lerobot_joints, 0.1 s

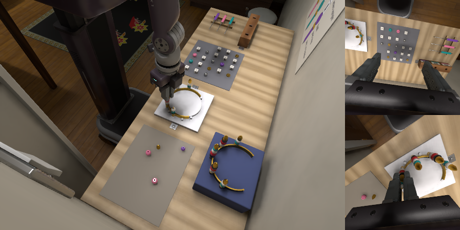R joints -1 16 84 72 -1 8 21, 327 -187 859, 0 0 -100, 34 94 0, 11. L joints -10 23 3 134 1 20 9, 344 137 1062, 0 0 -100, 0 100 0, 94. Torso joints 831. Base. Camera 518 -566 1398, -22 49 -84, 90 44 3
{"right_j1.pos": -0.6, "right_j2.pos": 16.0, "right_j3.pos": 83.9, "right_j4.pos": 71.9, "right_j5.pos": -0.7, "right_j6.pos": 8.3, "right_j7.pos": 21.2, "right_grip.pos": 12, "left_j1.pos": -10.2, "left_j2.pos": 23.4, "left_j3.pos": 2.6, "left_j4.pos": 134.0, "left_j5.pos": 0.8, "left_j6.pos": 20.1, "left_j7.pos": 9.4, "left_grip.pos": 100, "t1.pos": 831.2, "forward.pos": 0.0, "left.pos": 0.0, "turn_left.pos": 0.0}

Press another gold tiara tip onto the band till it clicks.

{"right_j1.pos": -0.4, "right_j2.pos": 16.1, "right_j3.pos": 84.0, "right_j4.pos": 71.9, "right_j5.pos": -0.4, "right_j6.pos": 8.1, "right_j7.pos": 20.7, "right_grip.pos": 0, "left_j1.pos": -10.2, "left_j2.pos": 23.3, "left_j3.pos": 2.5, "left_j4.pos": 134.0, "left_j5.pos": 0.8, "left_j6.pos": 20.2, "left_j7.pos": 9.4, "left_grip.pos": 100, "t1.pos": 830.6, "forward.pos": 0.0, "left.pos": -0.2, "turn_left.pos": 0.0}
